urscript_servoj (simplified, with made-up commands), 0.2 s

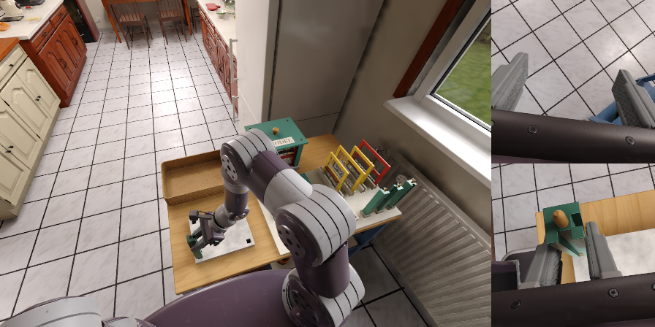R joints -20 27 49 100 105 41 6, 333 61 943, 0 68 -74, 100 0 0, 29. L joints 103 -7 54 136 125 44 -3, 132 438 1031, 47 49 -73, 72 -69 0, 94. Torso joints 803. Base. Camera 15 -21 1676, 63 -19 -75, -29 -96 0
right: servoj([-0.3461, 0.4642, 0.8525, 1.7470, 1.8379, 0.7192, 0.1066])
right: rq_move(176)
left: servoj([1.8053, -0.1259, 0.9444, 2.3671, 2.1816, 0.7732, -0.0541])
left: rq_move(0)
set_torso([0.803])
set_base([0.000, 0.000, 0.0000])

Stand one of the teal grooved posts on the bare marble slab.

right: servoj([-0.3451, 0.4888, 0.8660, 1.7216, 1.8510, 0.7230, 0.0877])
right: rq_move(228)
left: servoj([1.8035, -0.1263, 0.9448, 2.3670, 2.1834, 0.7731, -0.0542])
set_base([0.000, 0.000, -0.0001])
